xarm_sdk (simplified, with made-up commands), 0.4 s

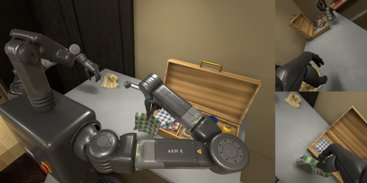R 329 -205 178, -22 -3 -97, 96 18 -22, 0, tips 14 36 126, 24 51 126, 6 51 127, -10 43 56, -22 42 51. L 463 307 127, 0 0 -100, -26 97 0, 37, tips 15 -21 125, 24 -72 126, 6 -73 125, -10 -41 66, -21 -39 60. Base. Camera -138 -441 724, 66 43 -62, 53 -85 -1
right.set_servo_cartesian([329.4, -204.5, 178.2, -167.0, -0.9, 100.4])
right.set_gripper_position(0)
right.move_thumb(13.6, 36.3, 125.6)
right.move_index(23.7, 51.0, 125.9)
right.move_middle(6.3, 51.0, 126.6)
right.move_ring(-10.2, 43.1, 56.0)
right.move_little(-22.2, 42.0, 51.0)
left.set_servo_cartesian([462.7, 307.0, 127.5, -179.9, -0.2, -165.0])
left.set_gripper_position(326)
left.move_thumb(14.7, -20.8, 124.6)
left.move_index(24.0, -72.5, 125.8)
left.move_middle(6.3, -72.7, 125.2)
left.move_ring(-9.9, -40.6, 65.8)
left.move_little(-21.4, -38.9, 59.7)
base.move(0.0, 0.0, 0.0)

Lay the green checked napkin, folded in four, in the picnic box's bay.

right.set_servo_cartesian([322.3, -236.8, 172.8, -165.0, -0.2, 90.1])
right.move_thumb(16.0, 53.4, 120.5)
right.move_index(22.3, 45.7, 123.8)
right.move_middle(5.5, 43.4, 122.8)
right.move_ring(-10.7, 42.6, 55.5)
right.move_little(-21.8, 42.1, 51.0)
left.set_gripper_position(321)
left.move_thumb(14.9, -21.2, 124.7)
left.move_index(24.0, -72.4, 125.8)
left.move_middle(6.0, -72.8, 125.1)
left.move_ring(-9.9, -40.9, 65.1)
left.move_little(-21.2, -38.9, 59.7)
base.move(0.3, -0.1, 0.0)
